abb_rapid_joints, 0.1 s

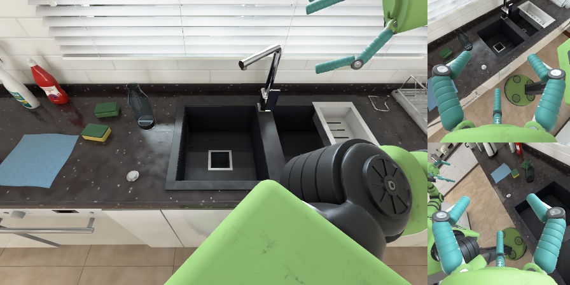R joints 117 128 -50 125 -36 87 -16, 216 -357 1427, 75 50 -44, 57 -82 3, 102. L joints 69 46 -24 117 -66 85 17, 400 84 1383, 10 -84 -54, -85 -35 40, 102. Torso joints 886. Camera 102 -53 1547, 43 -43 -79, -71 -71 0
T_ROB_R: MoveAbsJ [116.8,128.4,-50.0,125.2,-36.4,87.4,-15.8], vmax, fine, tool0;
T_ROB_R: g_MoveTo 101.9;
T_ROB_L: MoveAbsJ [68.5,45.8,-24.4,116.5,-66.2,84.9,17.2], vmax, fine, tool0;
T_ROB_L: g_MoveTo 102.0;
Set_torso [885.9];

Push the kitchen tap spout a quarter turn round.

T_ROB_R: MoveAbsJ [117.1,128.5,-60.7,123.3,-36.3,79.3,-15.7], vmax, fine, tool0;
T_ROB_L: MoveAbsJ [68.6,45.6,-24.5,116.4,-66.3,84.9,17.2], vmax, fine, tool0;
